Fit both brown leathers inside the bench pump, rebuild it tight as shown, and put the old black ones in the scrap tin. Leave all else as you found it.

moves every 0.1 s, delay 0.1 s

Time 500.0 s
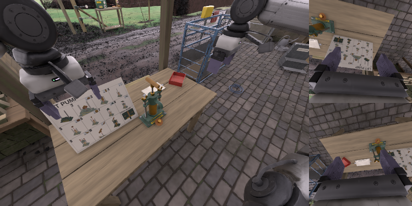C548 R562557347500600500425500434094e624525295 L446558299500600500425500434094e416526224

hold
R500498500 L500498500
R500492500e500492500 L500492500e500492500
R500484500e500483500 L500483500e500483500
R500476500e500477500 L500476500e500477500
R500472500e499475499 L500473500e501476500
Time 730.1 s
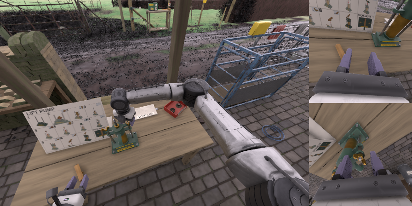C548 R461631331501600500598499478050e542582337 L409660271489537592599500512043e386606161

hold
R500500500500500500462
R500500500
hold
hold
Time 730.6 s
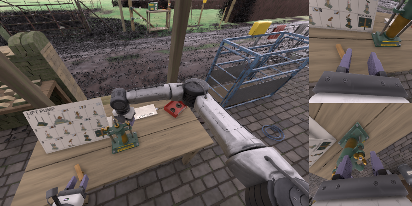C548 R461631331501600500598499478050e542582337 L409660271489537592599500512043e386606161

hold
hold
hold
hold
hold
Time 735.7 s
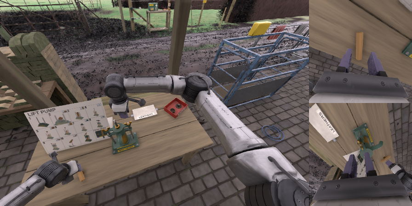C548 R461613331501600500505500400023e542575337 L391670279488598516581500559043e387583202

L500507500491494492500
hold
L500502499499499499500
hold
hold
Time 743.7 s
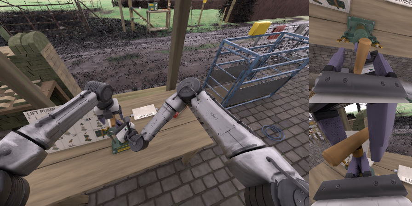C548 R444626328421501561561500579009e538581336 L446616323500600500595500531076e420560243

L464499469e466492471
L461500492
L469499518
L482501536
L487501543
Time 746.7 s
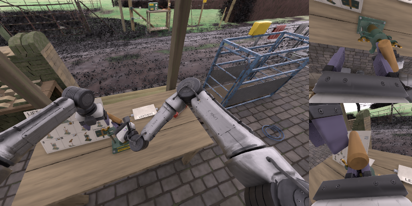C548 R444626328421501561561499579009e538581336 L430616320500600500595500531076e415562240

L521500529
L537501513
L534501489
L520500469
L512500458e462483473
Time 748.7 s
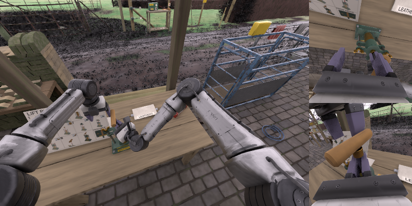C548 R444626328421500561561500579014e538581336 L430616330500600500595500530076e427566248

L501500500
hold
hold
R504499498 L499499500
R515497489 L497497499
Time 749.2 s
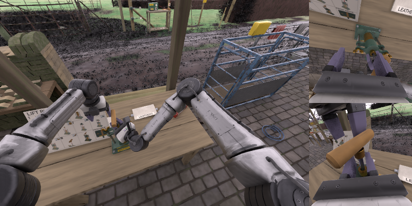C548 R444626328420500561561500580026e538581336 L430616330500600500595500531076e427566248

R527495480 L495490499e500491499
R535494474e525512504 L497474499
R534494474e523513503 L499458500
R526495481 L500450500
R514497489 L500454500
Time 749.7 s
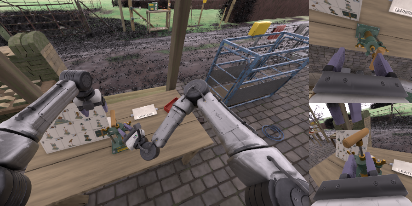C548 R458624317420501561561500580026e547584337 L429604330500600500595500531076e427559248

R505498496 L500467500
L500481500
L500492500
hold
hold
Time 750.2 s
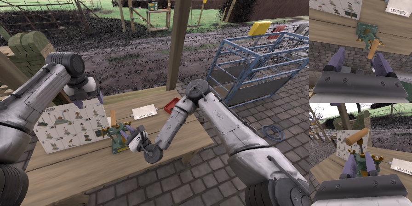C548 R461623315420501561561500580026e549584338 L429591330500600500595500531076e431553248

R515499496500500500540
R531498493500500500540e528507502
R542499496500500499540e543511501
R544501501500500500539e552512499
R539501504e552511496
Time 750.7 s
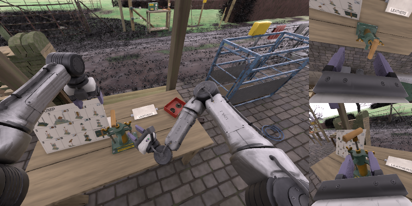C548 R473622313421501561561500579044e559587338 L429591330500600500595500531076e431553248

R531502504e542507495
R518501503
hold
hold
hold
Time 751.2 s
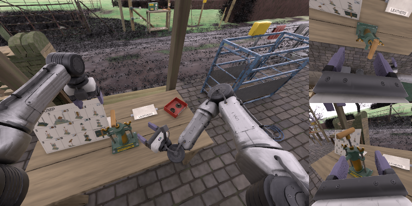C548 R484623314420501561561500580070e577589337 L429591330500600500595500531076e431553248

hold
hold
hold
hold
hold
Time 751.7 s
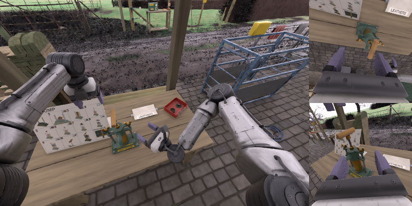C548 R484623314420500561561500580070e576589337 L429591330500600500595500531076e431553248

hold
hold
hold
hold
hold
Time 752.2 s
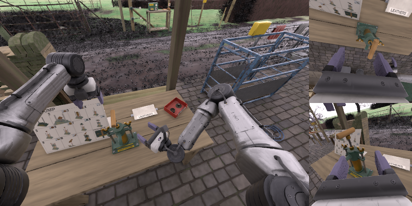C548 R484623314420500561561500580070e576589337 L429591330500600500595500531076e431553248

done
